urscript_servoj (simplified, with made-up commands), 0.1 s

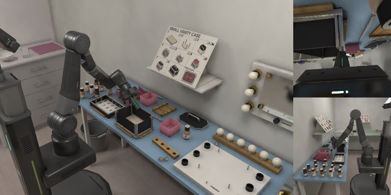R joints -7 29 111 -59 67 136, 460 -160 100, -1 -80 -60, 100 -1 1, 2. Torso joints 245. Base. Camera -387 -1127 908, 60 63 -50, 73 -69 0
servoj([-0.1286, 0.4995, 1.9345, -1.0307, 1.1759, 2.3771])
rq_move(250)
set_torso([0.245])
set_base([0.000, 0.000, 0.0000])

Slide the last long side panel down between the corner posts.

servoj([-0.1307, 0.5016, 1.9293, -1.0293, 1.1804, 2.3759])
rq_move(255)
set_base([0.000, 0.000, -0.0002])
